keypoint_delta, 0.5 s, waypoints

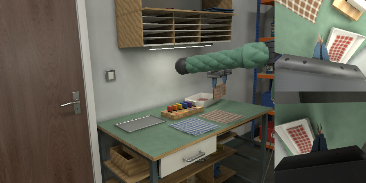R 772 355 2003, 1 100 0, 73 0 -68, 2. L 627 355 1845, 0 100 0, -74 0 67, 3. Base. Camera 1346, -1 19 98, 100 6 0

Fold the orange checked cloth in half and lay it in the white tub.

R453523544503500497496500503 L452524544496499503503499497 B500500500
